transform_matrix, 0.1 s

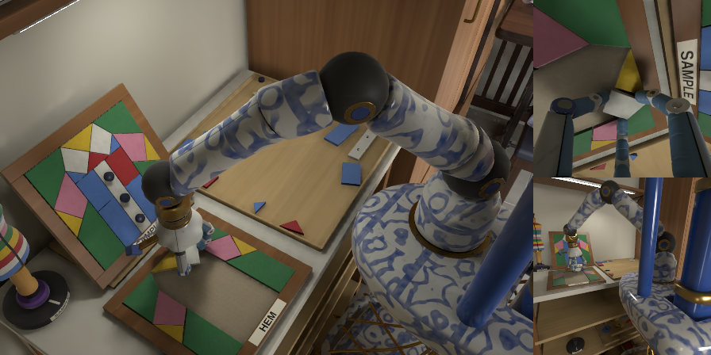R 429 381 34, 11 -10 -99, 71 -68 15, 45, tips 0 -29 146, 26 15 146, -27 16 146. Base. Camera -59 680 845, 46 -51 -73, -75 -66 -1
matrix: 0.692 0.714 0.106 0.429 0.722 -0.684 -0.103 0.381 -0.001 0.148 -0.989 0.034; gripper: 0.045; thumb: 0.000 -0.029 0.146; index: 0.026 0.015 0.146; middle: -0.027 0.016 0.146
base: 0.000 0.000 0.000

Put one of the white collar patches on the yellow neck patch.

matrix: 0.692 0.714 0.106 0.428 0.722 -0.684 -0.103 0.381 0.000 0.148 -0.989 0.031; gripper: 0.030; thumb: 0.000 -0.025 0.145; index: 0.019 0.011 0.144; middle: -0.018 0.012 0.144
